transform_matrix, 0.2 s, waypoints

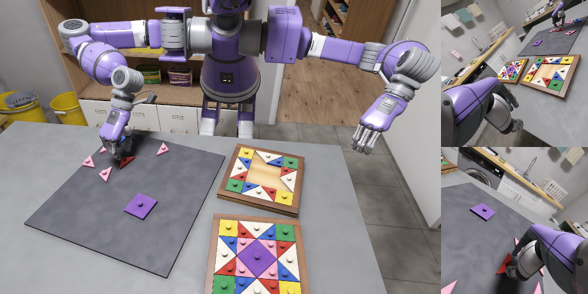R 460 -281 52, 0 0 -100, 94 -34 0, 14, tips 15 27 125, 15 67 125, 6 43 74, -10 40 66. L 446 404 151, 0 0 -100, -76 65 0, 25, tips 15 -27 124, 21 -67 125, 4 -67 125, -12 -67 122. Base. Camera 1040 86 638, -74 -8 -67, -11 99 1
right matrix: 0.336 0.942 -0.001 0.460 0.942 -0.336 -0.001 -0.281 -0.002 0.000 -1.000 0.052; gripper: 0.014; thumb: 0.015 0.027 0.125; index: 0.015 0.067 0.125; middle: 0.006 0.043 0.074; ring: -0.010 0.040 0.066
left matrix: -0.651 -0.759 0.004 0.446 -0.759 0.651 -0.002 0.404 -0.001 -0.004 -1.000 0.151; gripper: 0.025; thumb: 0.015 -0.027 0.124; index: 0.021 -0.067 0.125; middle: 0.004 -0.067 0.125; ring: -0.012 -0.067 0.122
base: 0.000 0.000 0.000

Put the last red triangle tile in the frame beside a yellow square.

right matrix: 0.352 0.936 -0.001 0.461 0.936 -0.352 -0.001 -0.284 -0.002 0.000 -1.000 0.047; gripper: 0.013; index: 0.014 0.067 0.126; middle: 0.006 0.044 0.073; ring: -0.010 0.040 0.065
left matrix: -0.651 -0.759 0.004 0.446 -0.759 0.651 -0.001 0.404 -0.002 -0.004 -1.000 0.151; middle: 0.004 -0.066 0.125
